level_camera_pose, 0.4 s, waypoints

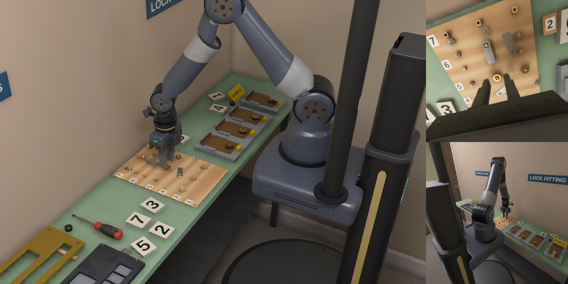R -121 974 1314, 1 100 0, 49 -1 87, 31. Base. Camera 1008, 1 57 82, 100 -2 0
R470743579501600500549499587031 B500500500

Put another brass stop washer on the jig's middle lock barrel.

R470747579501600500550499587031
